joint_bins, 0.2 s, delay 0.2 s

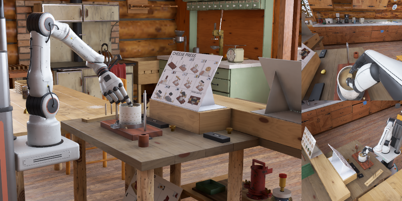R joints -21 -5 128 -76 92 144, 490 -58 142, 49 -26 -83, -47 -88 0, 5, tips 22 48 175, 23 85 177, 9 64 89, -14 61 80, -31 60 72. Torso joints 393. Base. Camera -737 -1873 567, 59 79 -18, 80 -60 0

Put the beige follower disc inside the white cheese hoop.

128 128 128 128 128 128 0 126 112 135 125 144 135 128 128 128 128 128 128 128 128 128 128 128 128 128
